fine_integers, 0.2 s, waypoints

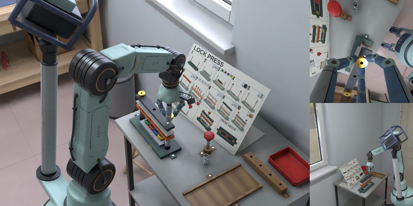R 333 61 988, 1 0 -100, -97 24 0, 23, tips 0 -19 146, 18 10 147, -17 10 146. Base. Camera -353 -783 1990, 45 61 -65, 81 -59 0
33295,6121,98825,-19382,24656,-33,2331,0,-1893,14616,1798,961,14657,-1672,1032,14593,0,0,0

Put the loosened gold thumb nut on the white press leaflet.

36641,6617,98714,-13798,28167,-54,871,0,-840,14146,452,111,13989,-477,409,13968,1,4,0
